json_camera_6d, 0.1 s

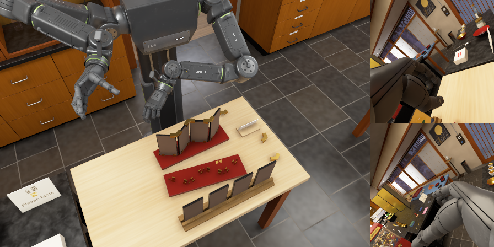R -217 -55 730, 59 70 -40, -81 52 -28, 81, tips 13 -10 103, 18 89 104, 3 90 105, -11 90 102, -24 88 86. L -134 -21 1128, -15 80 58, 47 -46 75, 24, tips 13 -21 104, 20 -58 105, 5 -57 105, -8 -34 55, -18 -33 50. Base. Camera 2011, -4 -59 -80
{"right": {"position": [-0.217, -0.055, 0.730], "rotation": [-0.011, -0.483, -0.876, -0.808, 0.520, -0.277], "gripper": 0.081, "thumb": [0.013, -0.010, 0.103], "index": [0.018, 0.089, 0.104], "middle": [0.003, 0.090, 0.105], "ring": [-0.011, 0.090, 0.102], "little": [-0.024, 0.088, 0.086]}, "left": {"position": [-0.134, -0.021, 1.128], "rotation": [-0.869, -0.386, 0.310, 0.472, -0.462, 0.750], "gripper": 0.024, "thumb": [0.013, -0.021, 0.104], "index": [0.020, -0.058, 0.105], "middle": [0.005, -0.057, 0.105], "ring": [-0.008, -0.034, 0.055], "little": [-0.018, -0.033, 0.050]}, "base": [0.000, 0.000, 0.000]}

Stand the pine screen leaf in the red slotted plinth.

{"right": {"position": [-0.215, -0.060, 0.731], "rotation": [-0.010, -0.485, -0.874, -0.808, 0.519, -0.279], "gripper": 0.081, "thumb": [0.013, -0.010, 0.103], "index": [0.018, 0.089, 0.104], "middle": [0.003, 0.090, 0.105], "ring": [-0.011, 0.090, 0.102], "little": [-0.024, 0.088, 0.086]}, "left": {"position": [-0.133, -0.024, 1.129], "rotation": [-0.869, -0.385, 0.311, 0.473, -0.459, 0.752], "gripper": 0.024, "thumb": [0.013, -0.021, 0.104], "index": [0.020, -0.058, 0.105], "middle": [0.005, -0.057, 0.105], "ring": [-0.008, -0.034, 0.055], "little": [-0.017, -0.033, 0.050]}, "base": [0.036, -0.002, -0.030]}
